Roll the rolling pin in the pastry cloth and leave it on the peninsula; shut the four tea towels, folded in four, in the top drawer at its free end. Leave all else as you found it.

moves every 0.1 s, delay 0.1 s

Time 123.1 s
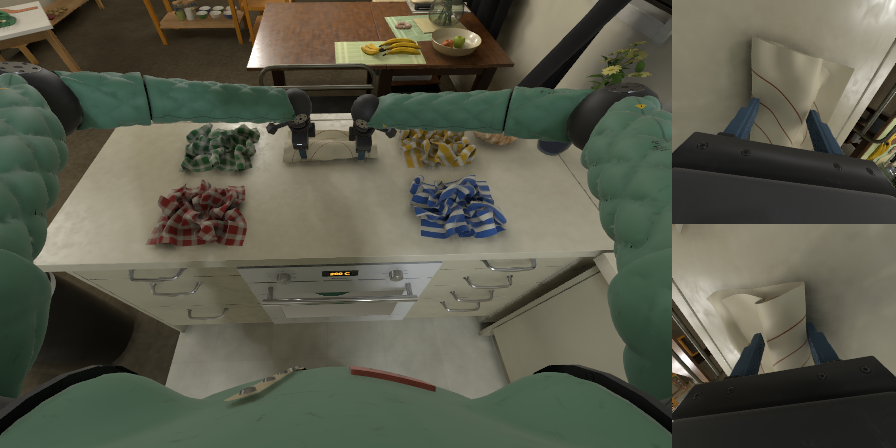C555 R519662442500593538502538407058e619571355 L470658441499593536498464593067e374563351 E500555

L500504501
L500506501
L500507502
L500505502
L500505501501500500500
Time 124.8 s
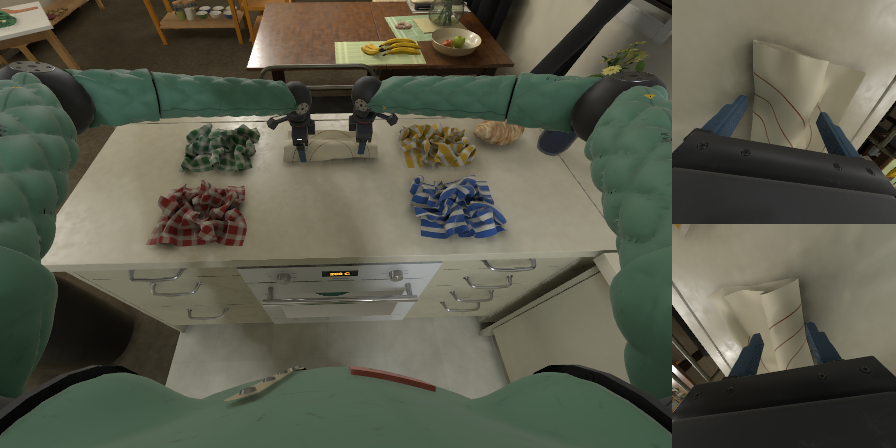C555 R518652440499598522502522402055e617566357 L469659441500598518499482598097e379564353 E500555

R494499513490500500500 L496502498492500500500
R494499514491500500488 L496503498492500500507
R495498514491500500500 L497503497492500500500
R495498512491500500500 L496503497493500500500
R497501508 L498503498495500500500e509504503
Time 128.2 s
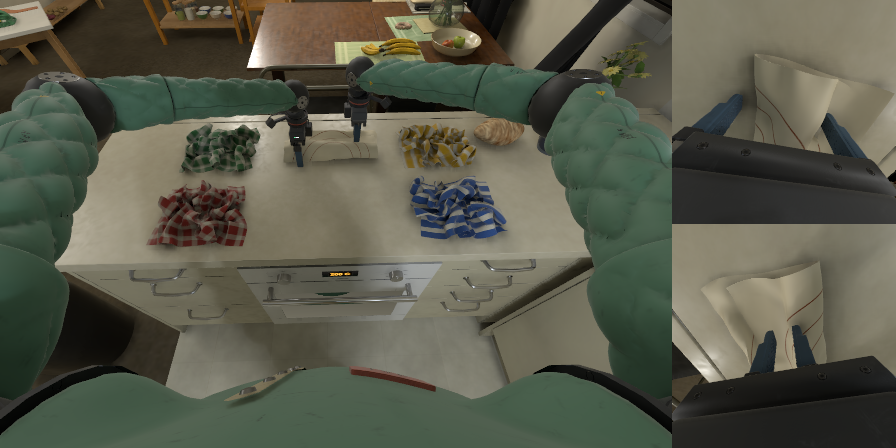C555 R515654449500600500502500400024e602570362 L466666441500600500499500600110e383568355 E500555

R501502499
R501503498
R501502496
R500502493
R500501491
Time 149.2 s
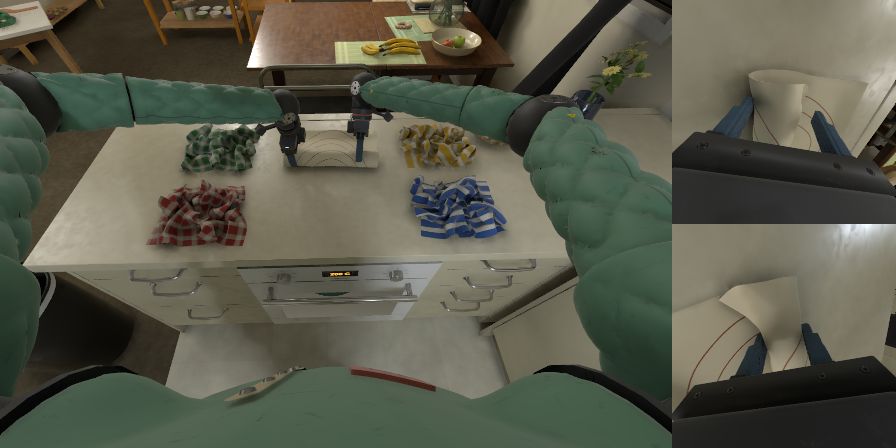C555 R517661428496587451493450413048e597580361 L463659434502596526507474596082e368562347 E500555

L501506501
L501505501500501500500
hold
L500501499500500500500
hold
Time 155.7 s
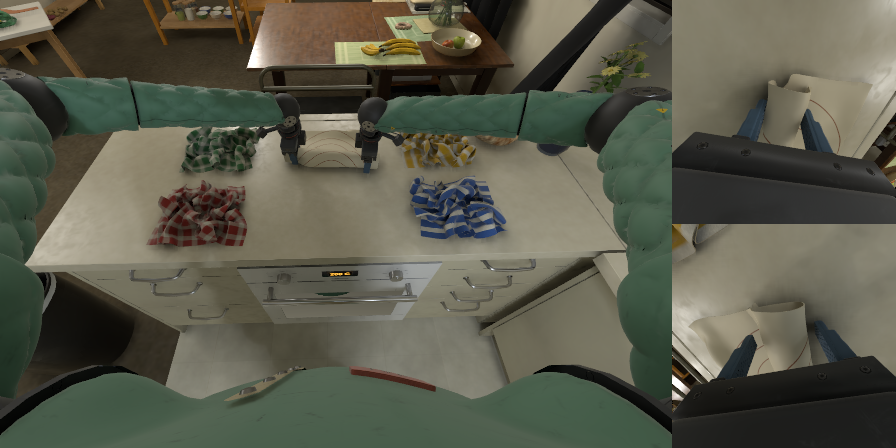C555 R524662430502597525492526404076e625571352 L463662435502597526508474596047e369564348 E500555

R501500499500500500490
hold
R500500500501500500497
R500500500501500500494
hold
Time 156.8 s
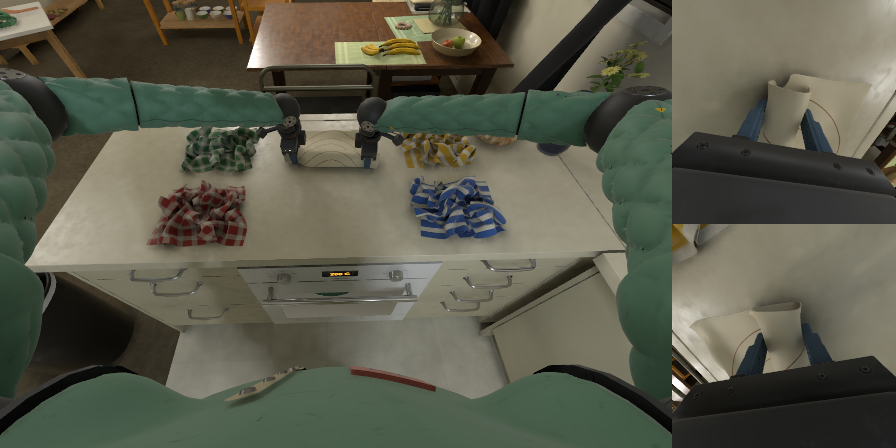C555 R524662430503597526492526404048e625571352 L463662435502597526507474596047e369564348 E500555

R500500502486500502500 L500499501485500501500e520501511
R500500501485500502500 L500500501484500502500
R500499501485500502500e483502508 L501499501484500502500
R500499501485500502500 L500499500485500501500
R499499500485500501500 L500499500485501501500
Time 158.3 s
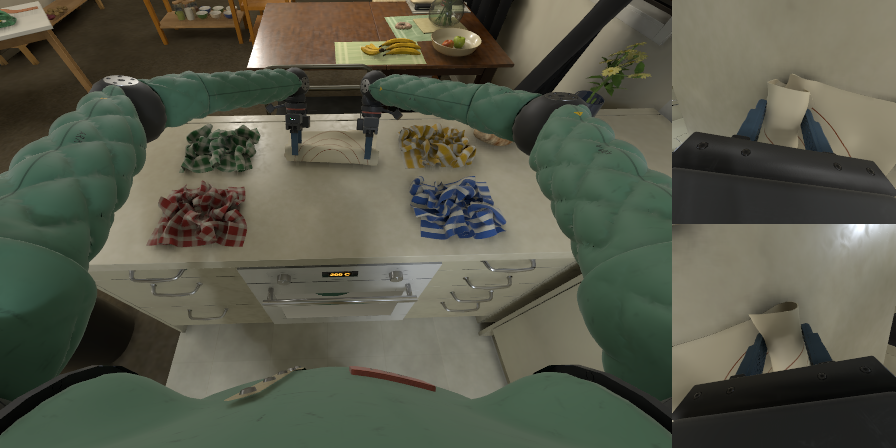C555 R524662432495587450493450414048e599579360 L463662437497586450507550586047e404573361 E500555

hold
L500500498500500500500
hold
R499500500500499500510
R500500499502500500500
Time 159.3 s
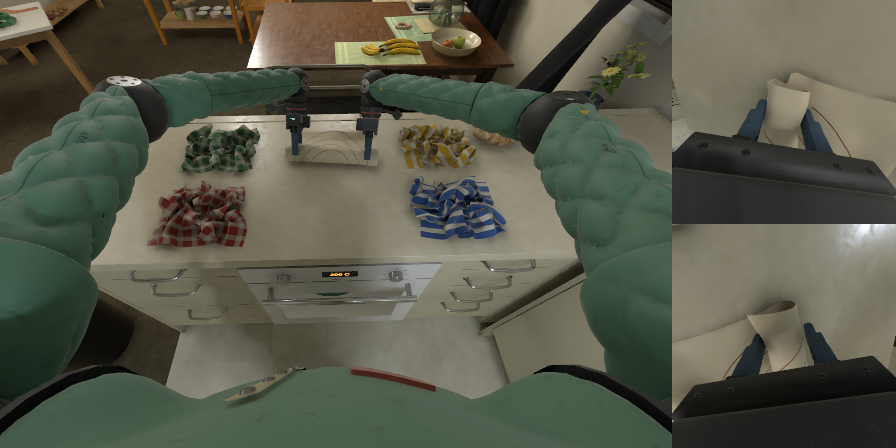C555 R524661432496590456493456411055e602578360 L463662437496586450507550586047e403573361 E500555

R500480506513500499500
R499480505514500499488
R489486498513500499500
R478493490512500499484
R472496486512500499500
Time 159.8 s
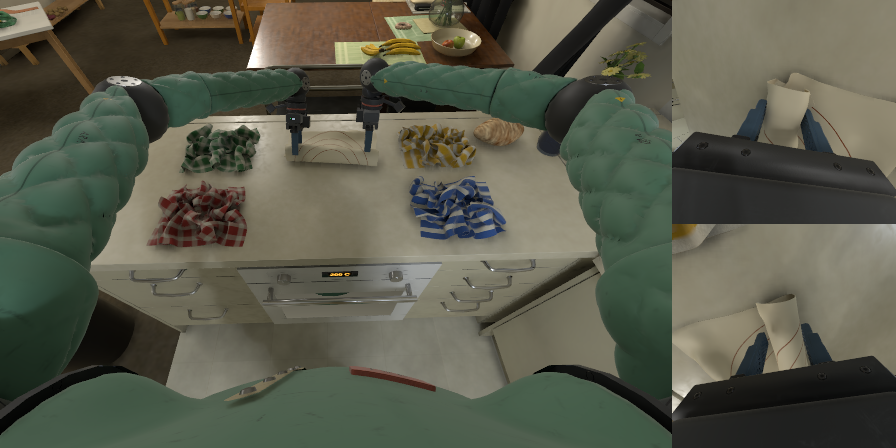C555 R523653435498597477492477403048e610570359 L463662437496586450507550586047e403573361 E500555

R472496485512500499488
R471496485512500499500
R474497487511500499500
R483503491507500499500
R494509496
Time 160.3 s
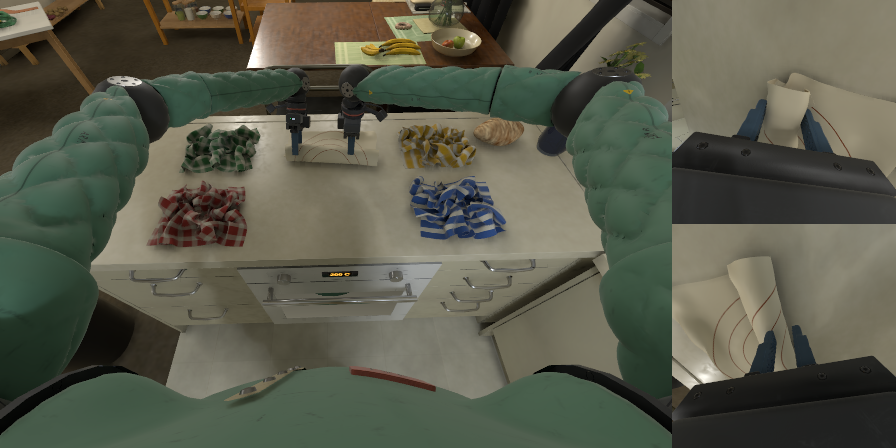C555 R509651428500600498492498400024e610567359 L463662437496586450507550586047e404573361 E500555

R500509499
hold
hold
hold
L500499498502500500510
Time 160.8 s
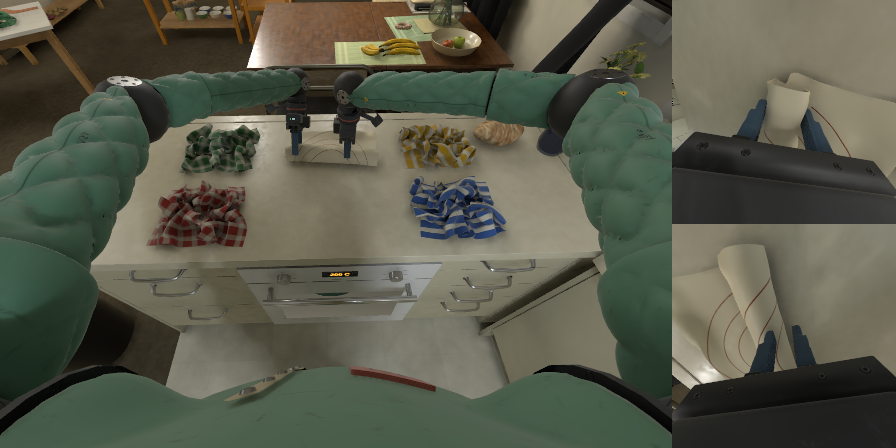C555 R507653427500600500492500400024e610568359 L463662437496586450507550586047e404573361 E500555

L500499498504500500508
L499498498505500500500
L499498499506500499500
L500491502508500499500e493490500
Re495501502 L500484505511500499504
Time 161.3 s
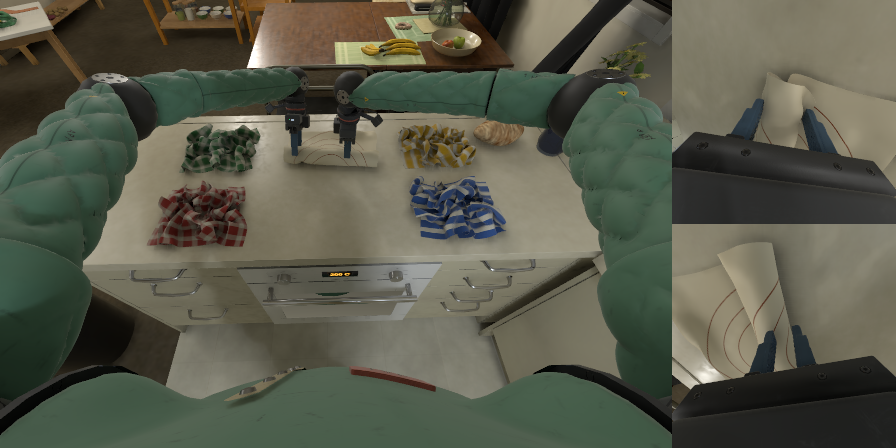C555 R507653427500600500492500400024e610568359 L463661437497590457507543590055e399572360 E500555

L500480506513500499500
L499479507513500499500
L493479511512499499500
L486476517512497499500
L481476519512495499500
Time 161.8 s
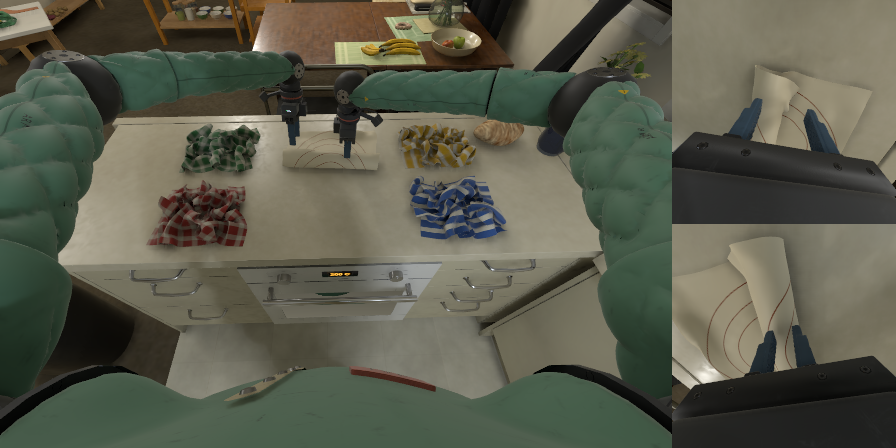C555 R507653427500600500492500400024e610567360 L461650443498598479507522597059e389562358 E500555

L482476519512495499500e486487495
L481474519513496499500e486484495
L483476517512496500500
L489484511507497500500
L497497502
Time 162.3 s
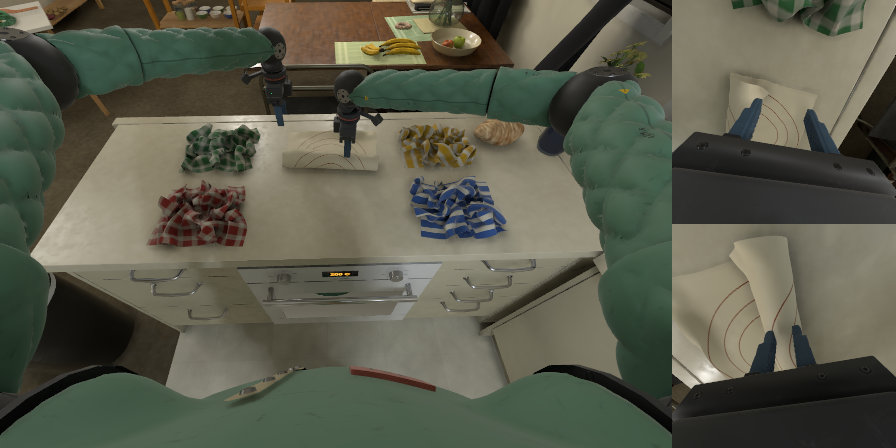C555 R507653427500600500492500400024e610567360 L451637453500600500499500600059e379553354 E500555

L500500500
hold
R501500498 L502501497501500500506
R503498497 L506507486505501500500
R505497496 L510513475509503500510
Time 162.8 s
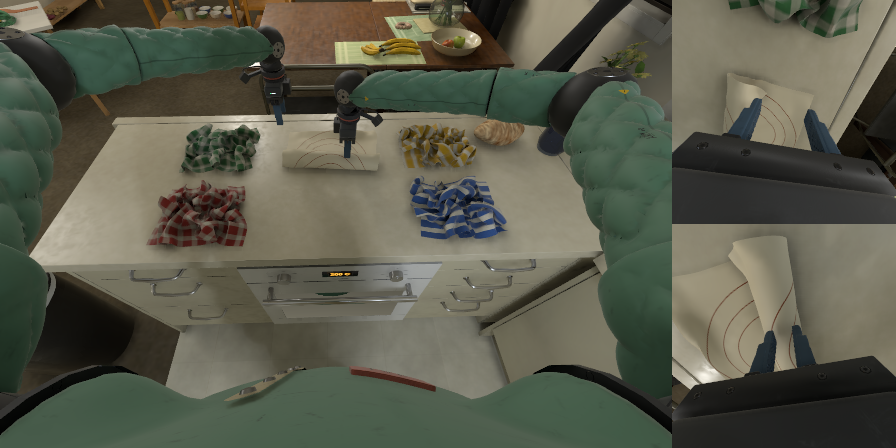C555 R507653427500600500492500400024e610567359 L452637452500600501499499600066e378552353 E500555

R506496496 L513517469511504499500
R505497495 L513517469511503499506e484506491
R505497496 L514519468511503499500e488504493
R506498496 L514518469510503499505
R506497497 L514517470510503499500
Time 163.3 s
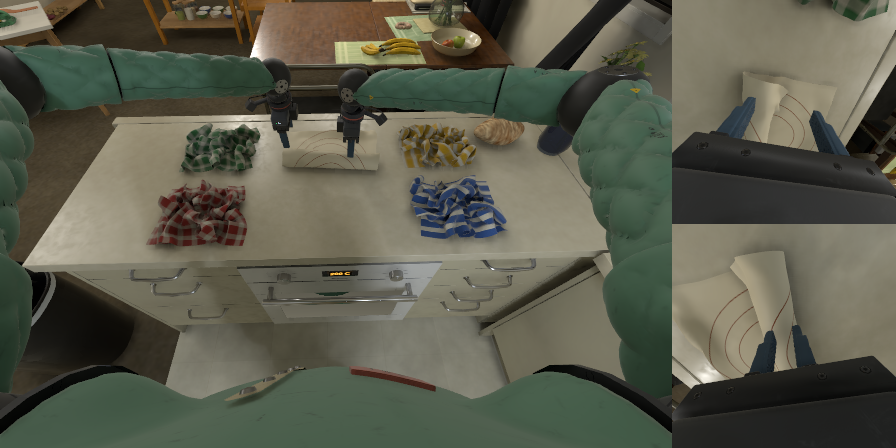C555 R510651426500600500492500400024e613567359 L458646438501598520504480598082e367554348 E500555

R506499495 L512518471510503500500
L508510481507502500500
R502499498
hold
hold
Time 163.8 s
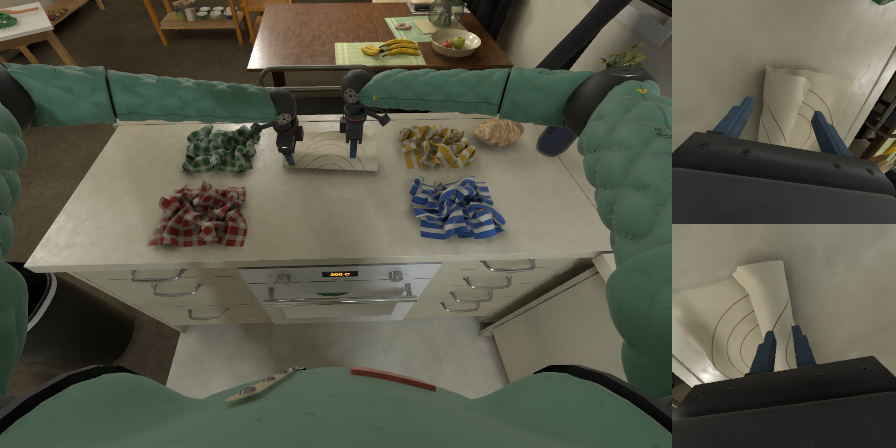C555 R512651425500600500492500400024e615566358 L462652429502595532507468595081e363557345 E500555

L501500499
L501500499
L501502499
L500505500
L500506501
L501506501
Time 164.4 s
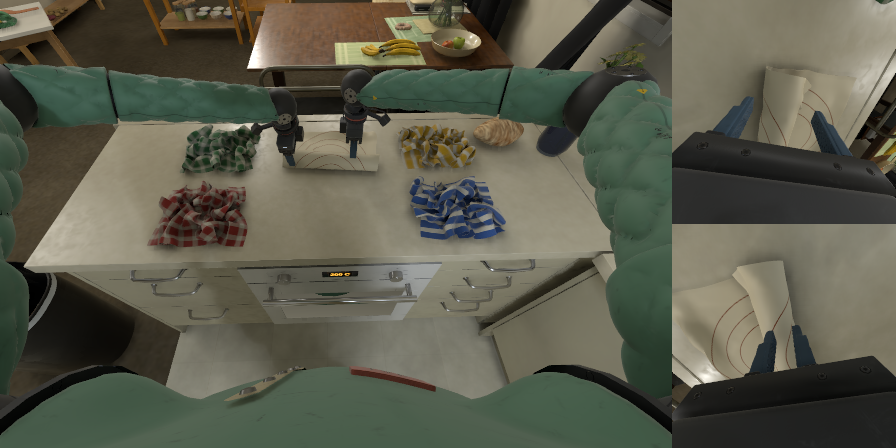C555 R512651425500600500492500400024e615566358 L462653429502595531507469595081e363557345 E500555

L501506500
L500506500
L500506501
L501506501
L501506501499500500500
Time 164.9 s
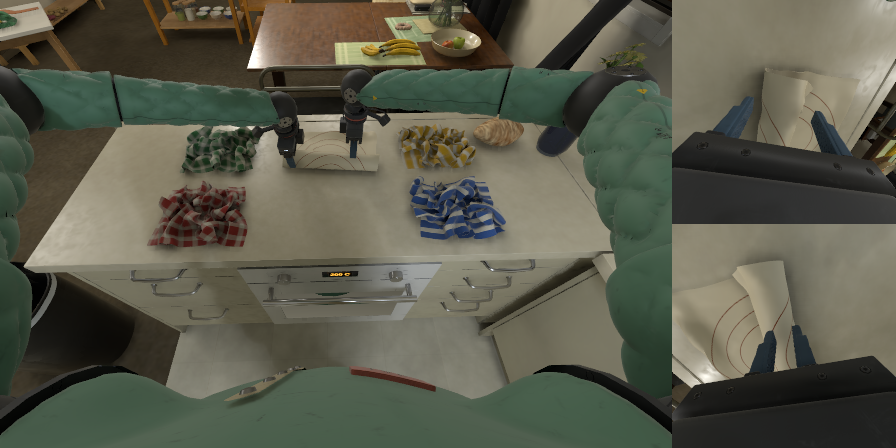C555 R512651425500600500492500400024e615566358 L463656430502595531507469595081e364560345 E500555

L501505501
L501505500
L501506500e506501504
L500506500e506501504
L501505501e505503503
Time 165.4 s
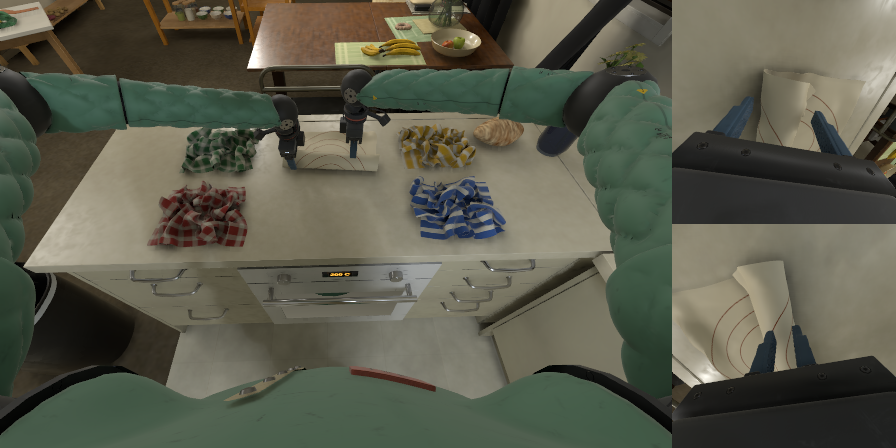C555 R512650425500600500492500400024e615566358 L463659430502595530507470595081e365560346 E500555

L501505501
L500506501
L500506501
L500505500
L501503500
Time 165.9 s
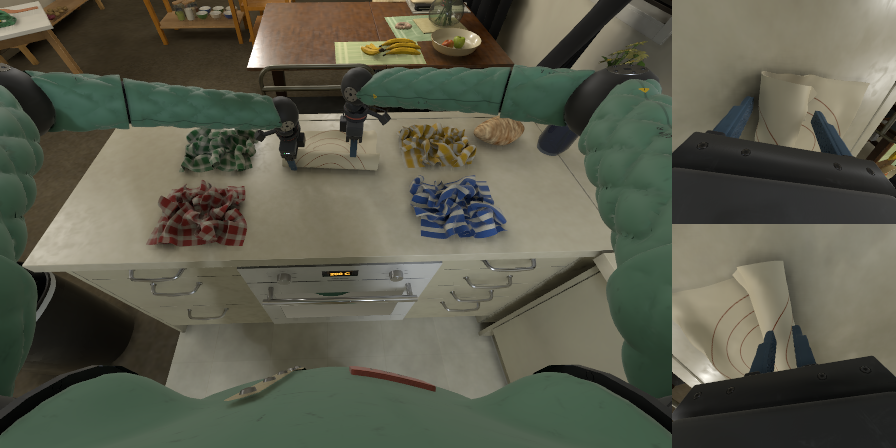C555 R512650425500600500492500400024e615566358 L463661432502595530507470595081e367561347 E500555

hold
hold
L500500498
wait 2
L500500499500500500490
L500500499500500500479
hold
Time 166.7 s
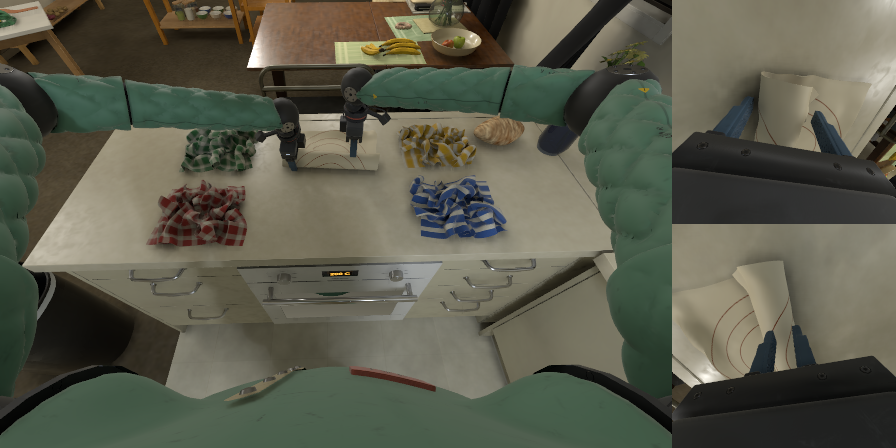C555 R512650425500600500492500400024e615566358 L463662432502595530507470595081e367561347 E500555

L500501498501500500470
hold
L500500498500501500497
L500500499
L500500499500500500497
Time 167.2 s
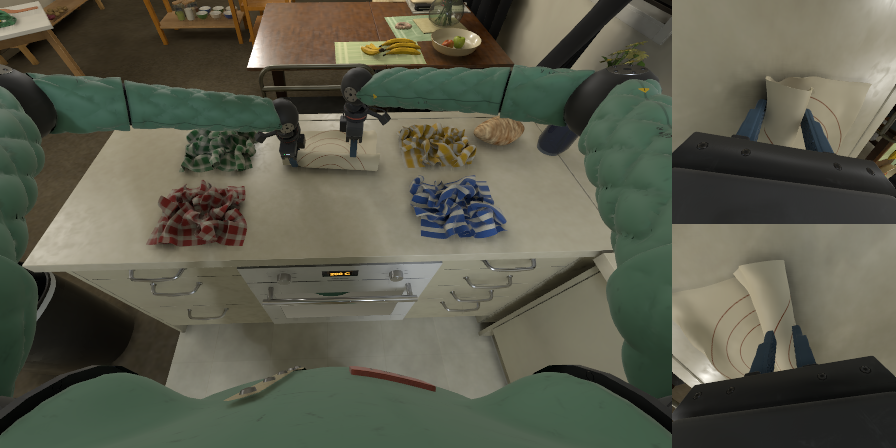C555 R512650425500600500492500400024e615566358 L463662432503595531508469595048e366561347 E500555

hold
hold
L501500499500500500492
hold
L500500499499500500500
L500501500494500501500
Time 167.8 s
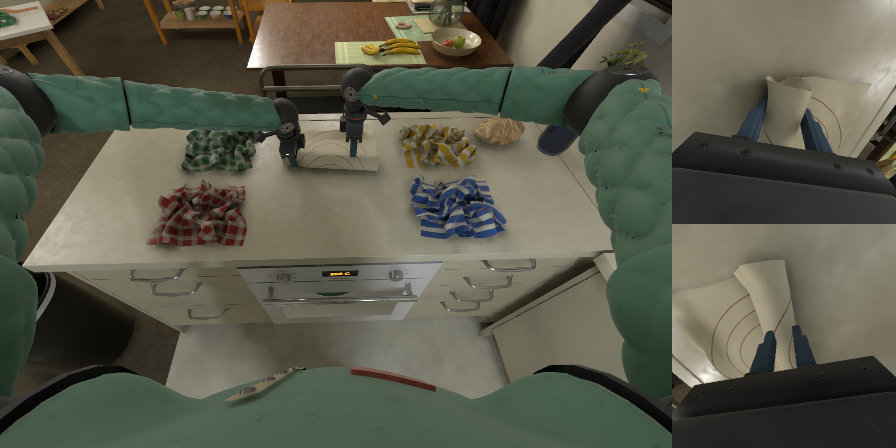C555 R512650425500600500492500400024e615566358 L463662432503595531508469595047e366561347 E500555

L500501501488500502500
L501500502484500502500
L501500502484500501500
L501500501484500501500
L501500501484500502500e525505512
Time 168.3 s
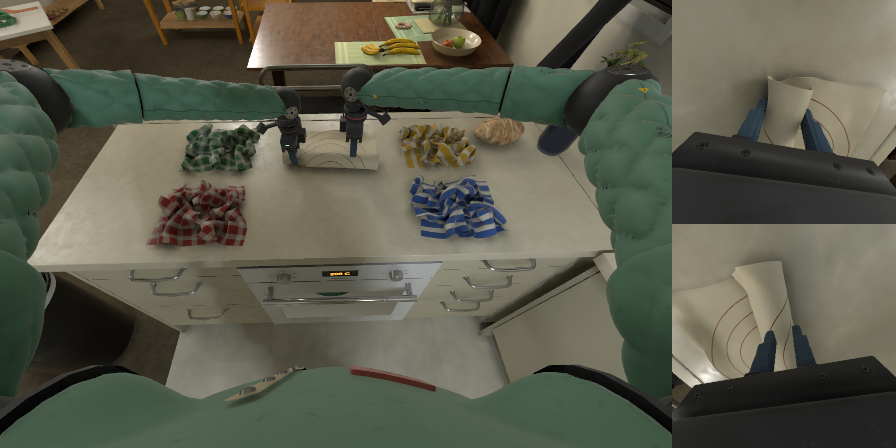C555 R512650425500600500492500400024e615566358 L462662433501599510508490599047e372562350 E500555

L501500501483500502500
L501500501483500502500
L500500501484500502500
L500500501484500502500
L500500501484500502500e535510512
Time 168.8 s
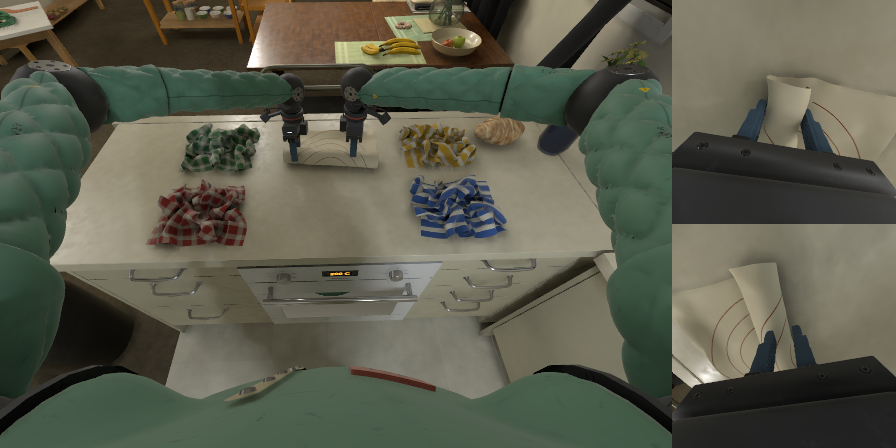C555 R512650425500600500492500400024e615565358 L463662434499598480508520598047e384565356 E500555

L501499501484500502500
L501499501484500502500
L500500501485500502500
L500499501490500501500
hold
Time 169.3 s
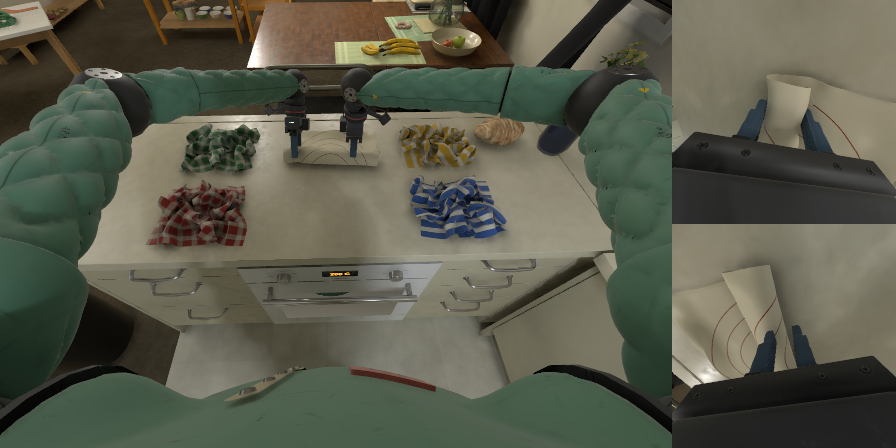C555 R512650424500600500492500400024e615566358 L463662435497588453507547588047e399570360 E500555

hold
hold
R500505499
R500509499
R500508499499500500500
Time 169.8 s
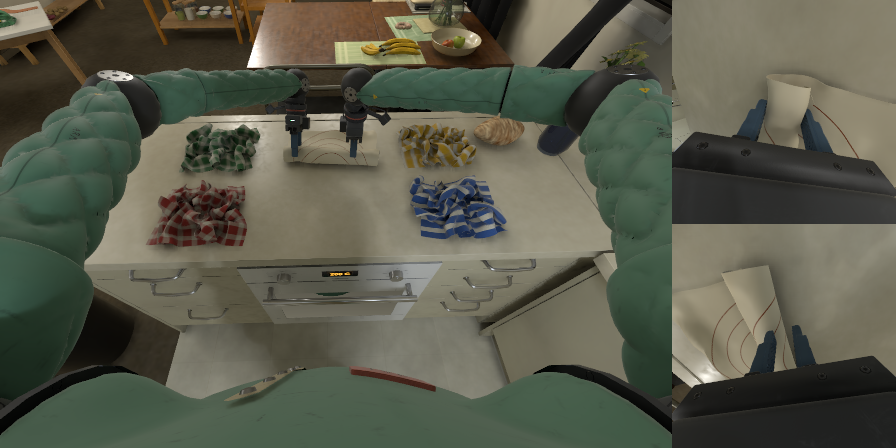C555 R512650425500600500492500400024e615566358 L463661435496587450507550586047e401571361 E500555

hold
hold
hold
R500501499
hold
R500502499
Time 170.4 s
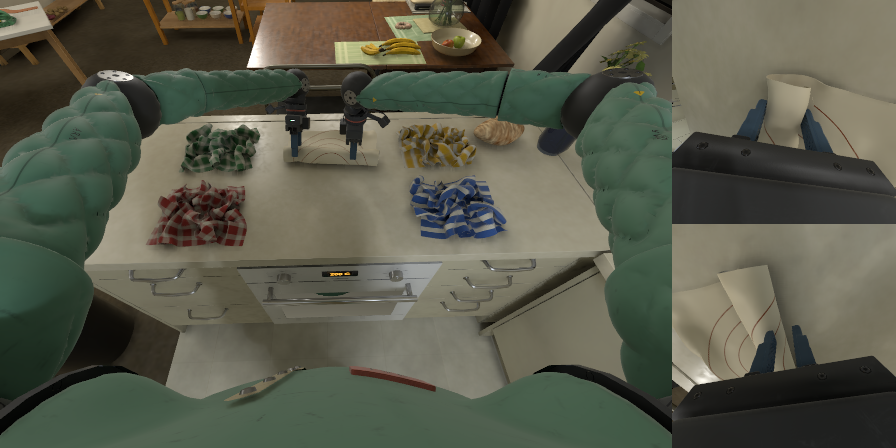C555 R512652425500600499492499400024e614567358 L463661435496587450507550586047e401571361 E500555

R500502499
R500503499
R500503499
hold
R500502499
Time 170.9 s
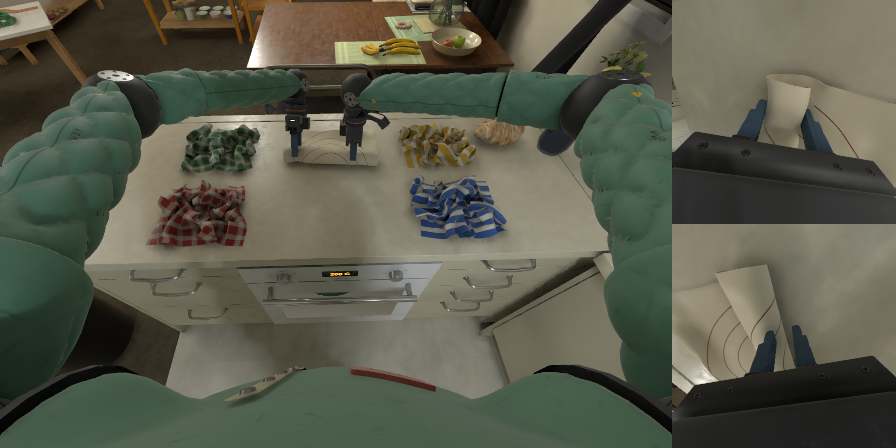C555 R512654425500600499492499400024e614568358 L463661435496587450507550586047e401571361 E500555

R500502499
R500503499
hold
hold
hold
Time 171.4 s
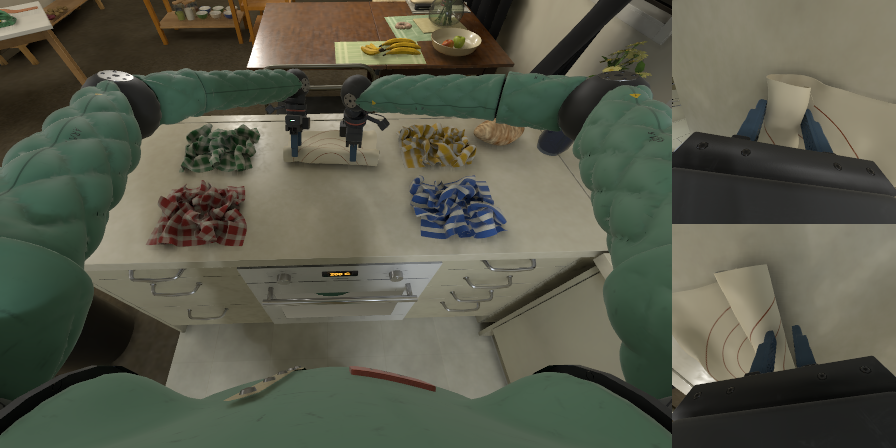C555 R512655425500600500492500400024e614568358 L463661435496587450507550586047e401571361 E500555

L500500498501500500510
R500502498 L500499498502500500509
L500499498503500500500
L500500498
L501492503502500500504
R500502500 L501484508503500500508
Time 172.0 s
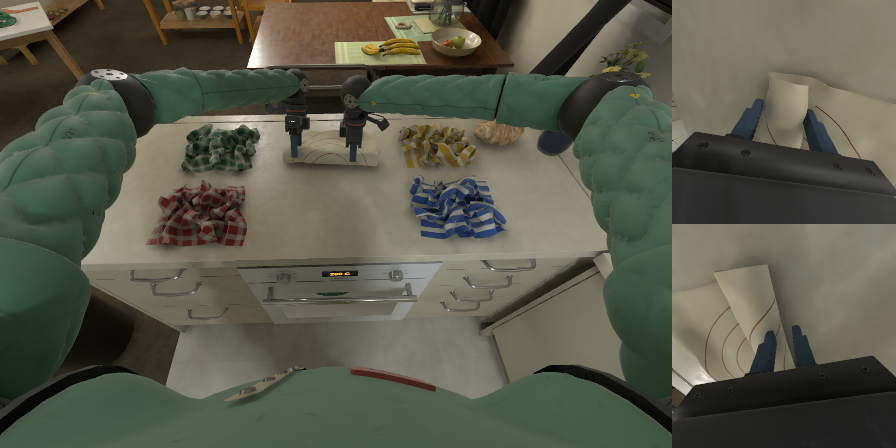C555 R512655425500600500492500400024e614568358 L463661435496588453507547588056e399570361 E500555

L501480510503500500500e509491504
L501482509503500500490e510489504
L503486507508500499500
L506490505513500499481
L506493504515500499500
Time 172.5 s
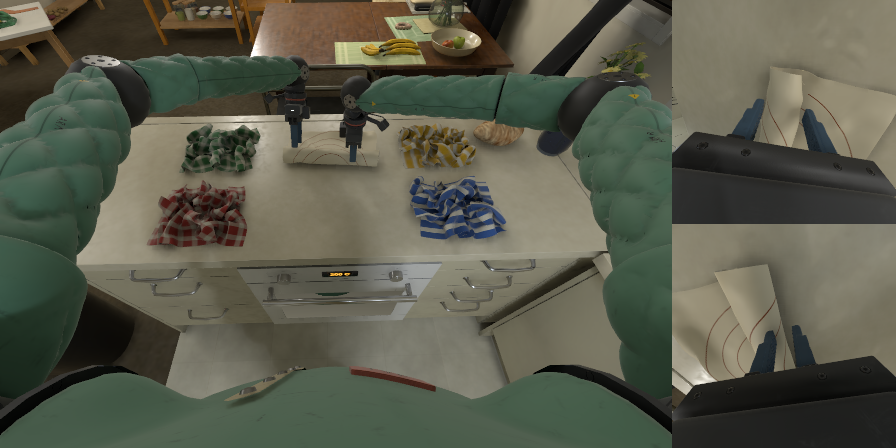C555 R512655425500600500492500400024e614568358 L464653439497591460508540591054e398564361 E500555

L507493504515500498490
L506493504515500498500
L506493504516500498490
L507492505516500498500e488490496
L506493504515500498500e492490498
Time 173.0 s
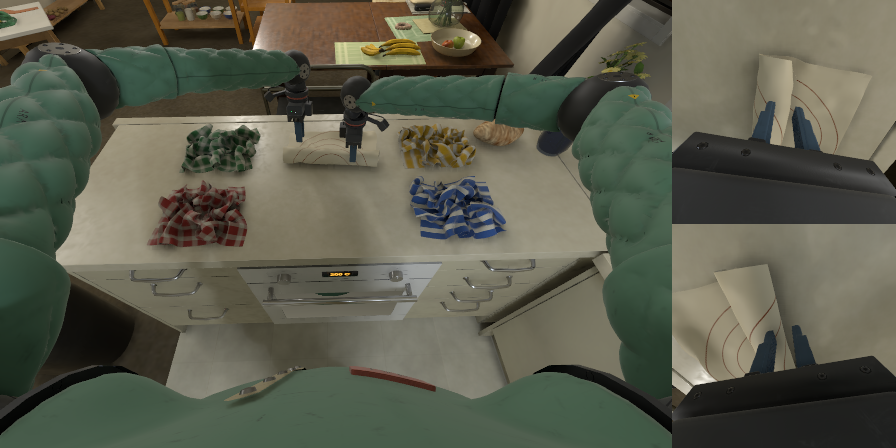C555 R512655425500600500492500400024e614568358 L467649442499599486508514599024e388559358 E500555

L505495502509500499500e496496498
hold
hold
hold
hold
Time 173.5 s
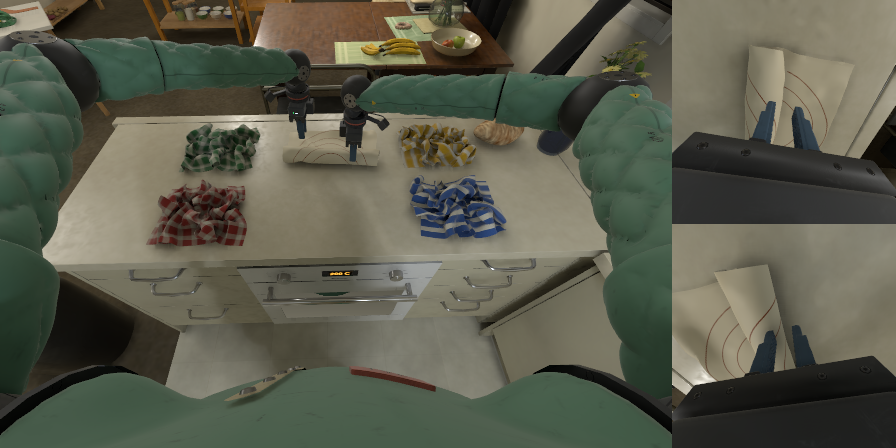C555 R512654425500600500492500400024e614568358 L469647444500600500508500600024e384555357 E500555

R500502498
L499501499
R500501499
hold
R500502499
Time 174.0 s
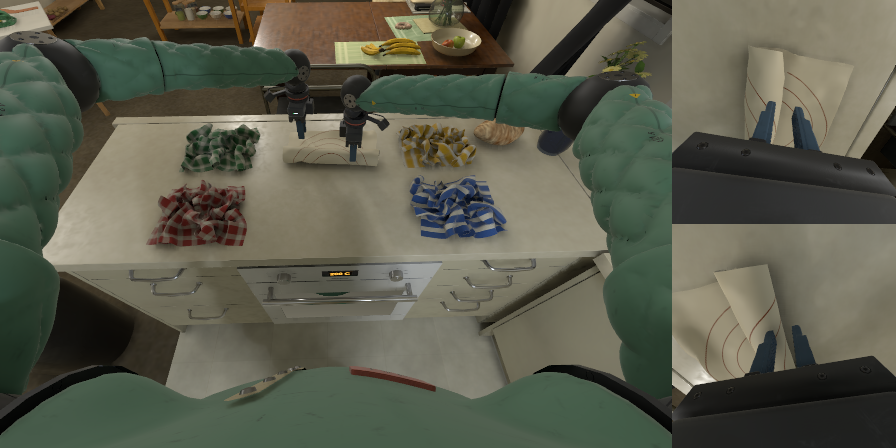C555 R512654425500600500492500400024e614568358 L469647444500600500508500600024e384555357 E500555

hold
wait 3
R500501499501500500500
R500501502
R501500506
R501501509
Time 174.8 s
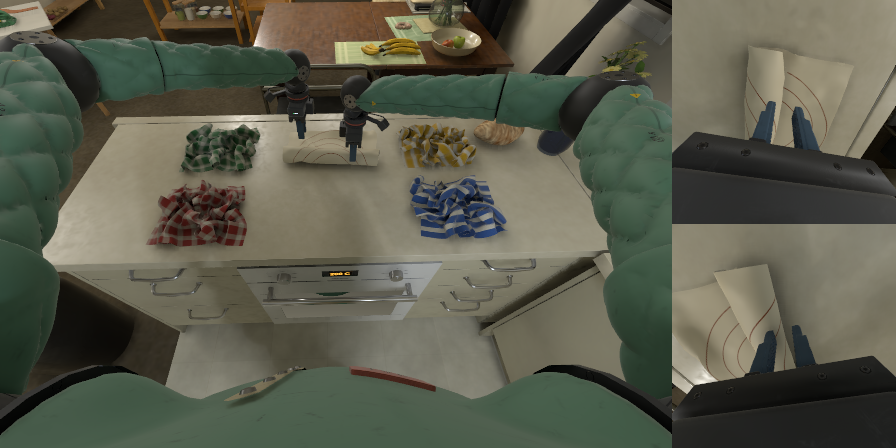C555 R512654425500600501492501400024e614568358 L469647444500600500508500600024e384555357 E500555

R501501509
R501501509
R501502509
R501502509
R501502509
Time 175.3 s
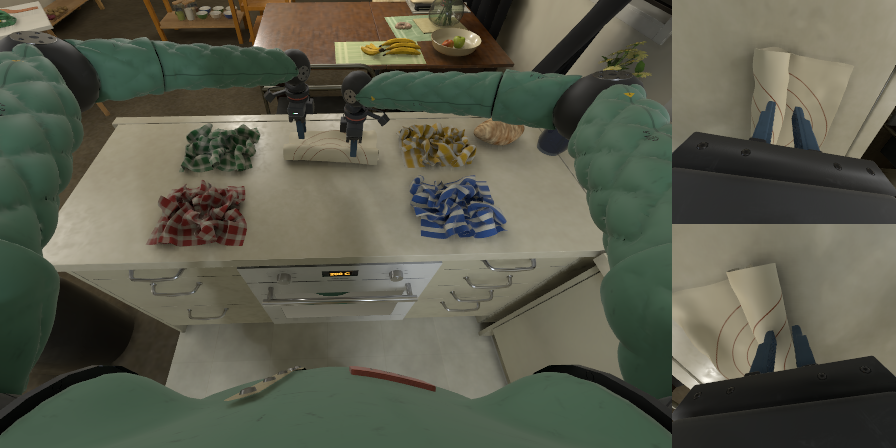C555 R512654430500600501492501400024e612568359 L469647444500600500508500600024e384555357 E500555

R501502510
R501502509
R501502509
R501502509
R501502509
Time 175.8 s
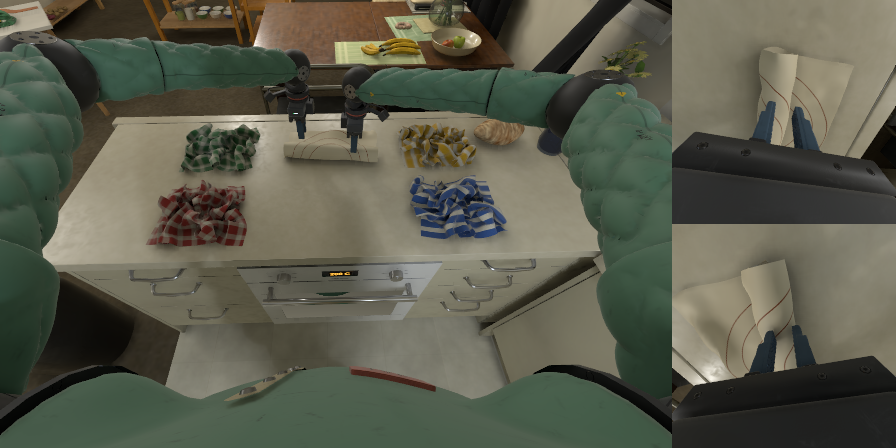C555 R513654436500600501492501400024e609569360 L469647444500600500508500600024e384555357 E500555

R500502509
R500501508
R501501508
R501501509
R501500509
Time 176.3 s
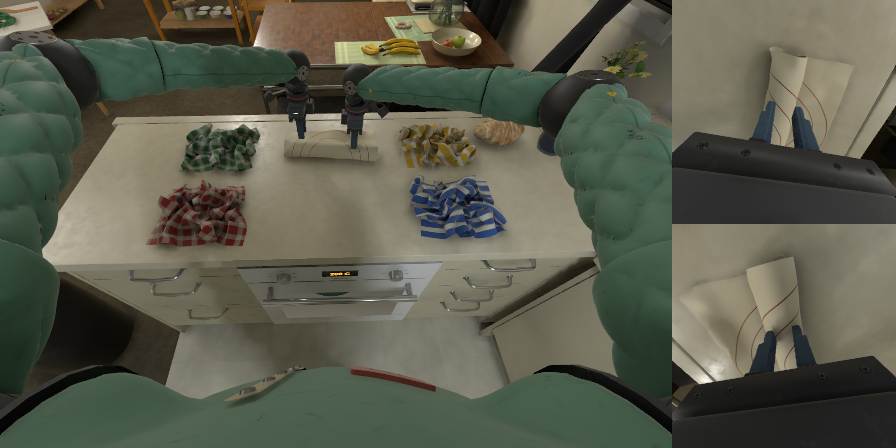C555 R513655441500600500492500400024e605569361 L469647444500600500508500600024e384555357 E500555

R501501509
R501502509
R501502510
R501502509
R501502509
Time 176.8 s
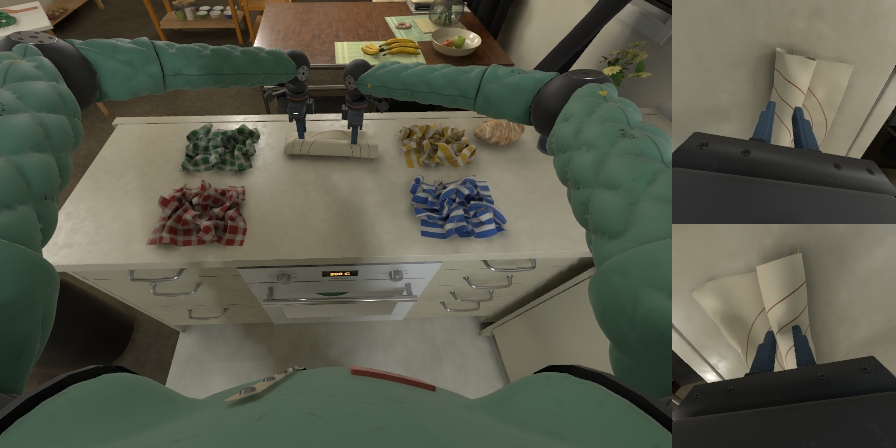C555 R513654446500600500492500400024e603569362 L469647444500600500508500600024e384555357 E500555

R501502509
R502502509
R501502508
R501503509
R501503509
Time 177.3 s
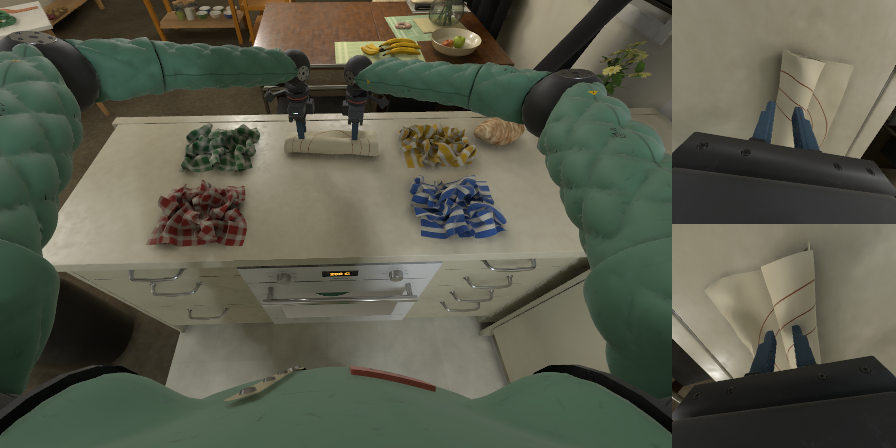C555 R514654452500600500492500400024e599570363 L469647444500600500508500600024e384555357 E500555

R501503509
R501503508
R501502505
hold
hold
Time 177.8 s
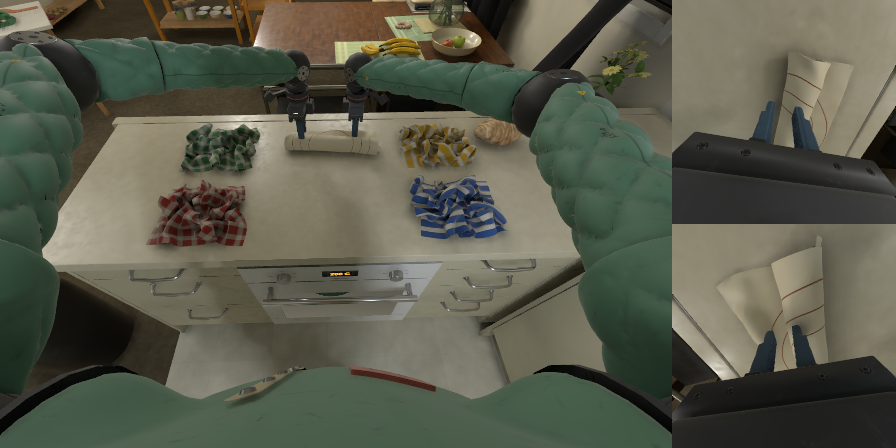C555 R514655457500600500492500400024e596570364 L469647444500600500508500600024e384555356 E500555

hold
L508510497500498500500
L514519496501497501500
R501502499 L512517496
R501502499 L504505499500499500500
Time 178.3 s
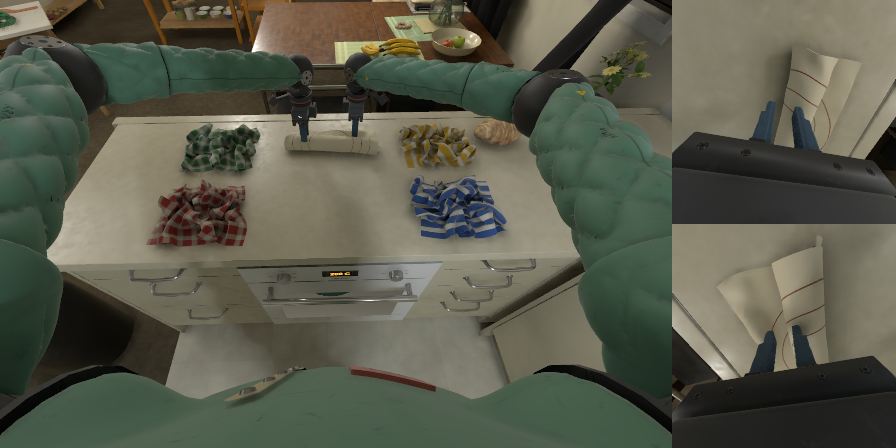C555 R514655457500600500492500400024e596570364 L472651443500600500506500600024e387557358 E500555

R500502498
hold
hold
hold
L501500499
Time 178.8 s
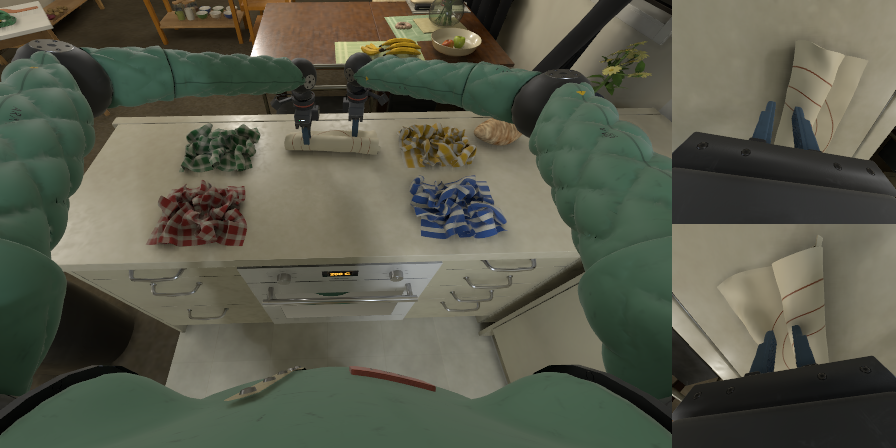C555 R514655457500600500492500400024e596570364 L472652443500600500505500600024e387558358 E500555

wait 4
L501501499
L501502499
hold
L500502499
L500502499
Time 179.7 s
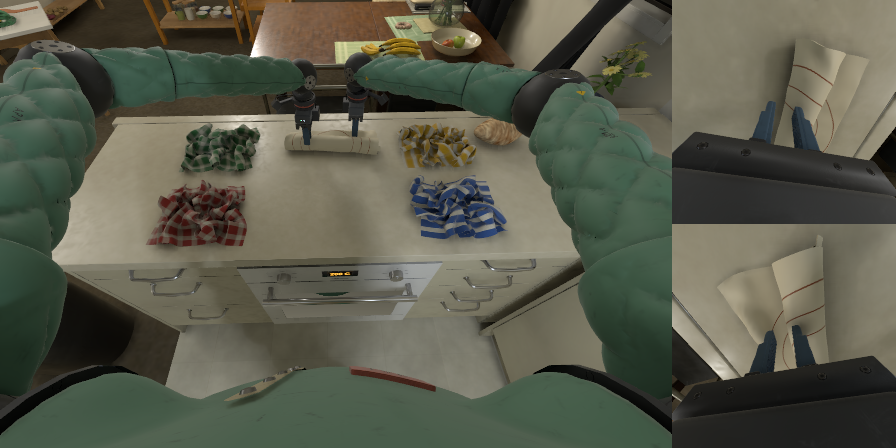C555 R514655457500600500492500400024e596570364 L473653443500600500505500600024e388558358 E500555

L500503498
hold
L500502499
L500502499
hold
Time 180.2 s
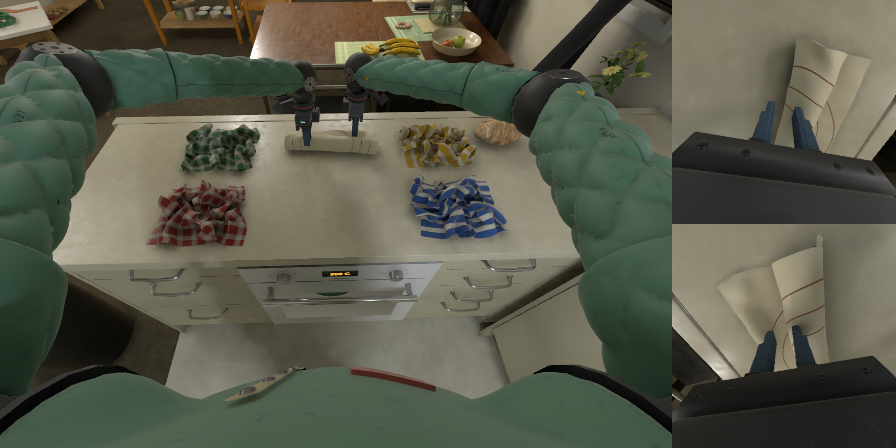C555 R514655457500600500492500400024e596570364 L473654443500600500505500600024e388559358 E500555

L500502499
hold
L501501499
hold
hold
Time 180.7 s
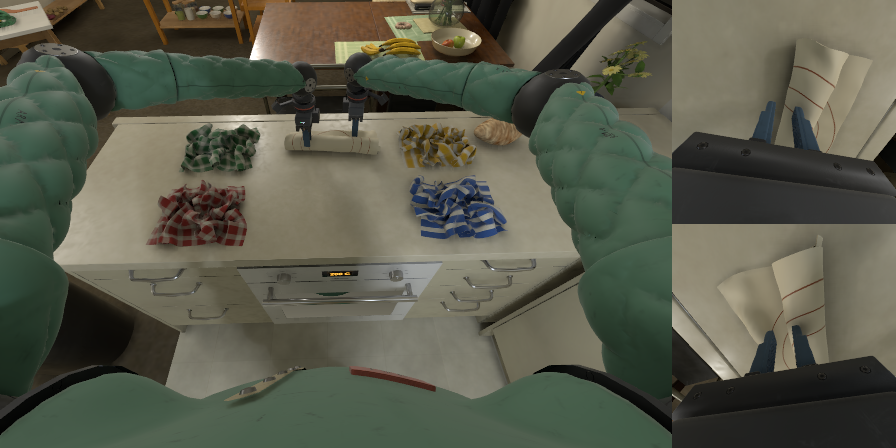C555 R514655457500600500492500400024e596570364 L473654443500600500505500600024e388559358 E500555

hold
R503495499500499500500 L500501499
R507488499500498500500
R509483500500498500500 L500501499
R508483499500498500500 L500501498
R505489499
